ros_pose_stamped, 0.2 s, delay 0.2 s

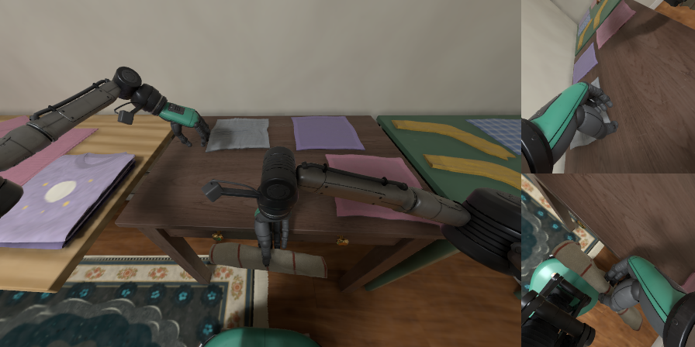R 325 -10 799, -60 -3 -80, 79 12 -60, 18, tips 16 27 125, 21 60 126, 4 59 125, -12 54 122, -28 56 109. L 644 229 866, 15 0 -99, -14 99 -3, 29, tips 15 -25 124, 21 -69 126, 4 -69 125, -13 -69 122, -28 -72 109. Base. Head 3 32. Camera 182 -19 1196, 70 6 -71, 5 -100 -3
right_pose: {position: {x: 0.3252, y: -0.0101, z: 0.7986}, orientation: {x: -0.626, y: -0.713, z: 0.221, w: 0.225}}
right_gripper: {position: 0.0179}
right_thumb: {thumb_x: 0.0157, thumb_y: 0.0270, thumb_z: 0.1248}
right_index: {index_x: 0.0215, index_y: 0.0604, index_z: 0.1256}
right_middle: {middle_x: 0.0038, middle_y: 0.0594, middle_z: 0.1247}
right_ring: {ring_x: -0.0122, ring_y: 0.0545, ring_z: 0.1221}
right_little: {little_x: -0.0279, little_y: 0.0556, little_z: 0.1090}
left_pose: {position: {x: 0.6437, y: 0.2286, z: 0.8663}, orientation: {x: -0.068, y: 0.995, z: -0.008, w: 0.073}}
left_gripper: {position: 0.0293}
left_thumb: {thumb_x: 0.0149, thumb_y: -0.0246, thumb_z: 0.1244}
left_index: {index_x: 0.0212, index_y: -0.0687, index_z: 0.1255}
left_middle: {middle_x: 0.0038, middle_y: -0.0691, middle_z: 0.1254}
left_ring: {ring_x: -0.0127, ring_y: -0.0693, ring_z: 0.1221}
left_little: {little_x: -0.0279, little_y: -0.0716, little_z: 0.1091}
base: {forward: 0.0000, left: 0.0000, turn_left: 0.000}
head: {pan: 0.052, tilt: 0.557}

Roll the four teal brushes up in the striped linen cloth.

right_pose: {position: {x: 0.3303, y: -0.0103, z: 0.7982}, orientation: {x: -0.626, y: -0.713, z: 0.221, w: 0.225}}
right_gripper: {position: 0.0147}
right_thumb: {thumb_x: 0.0153, thumb_y: 0.0294, thumb_z: 0.1243}
right_index: {index_x: 0.0214, index_y: 0.0595, index_z: 0.1248}
right_middle: {middle_x: 0.0038, middle_y: 0.0596, middle_z: 0.1242}
right_ring: {ring_x: -0.0121, ring_y: 0.0536, ring_z: 0.1217}
right_little: {little_x: -0.0278, little_y: 0.0556, little_z: 0.1090}
left_pose: {position: {x: 0.6436, y: 0.2285, z: 0.8663}, orientation: {x: -0.068, y: 0.995, z: -0.008, w: 0.073}}
left_gripper: {position: 0.0295}
left_thumb: {thumb_x: 0.0150, thumb_y: -0.0243, thumb_z: 0.1244}
left_index: {index_x: 0.0211, index_y: -0.0693, index_z: 0.1255}
left_middle: {middle_x: 0.0038, middle_y: -0.0692, middle_z: 0.1254}
left_ring: {ring_x: -0.0126, ring_y: -0.0694, ring_z: 0.1221}
left_little: {little_x: -0.0278, little_y: -0.0718, little_z: 0.1091}
base: {forward: -0.0001, left: 0.0002, turn_left: 0.000}
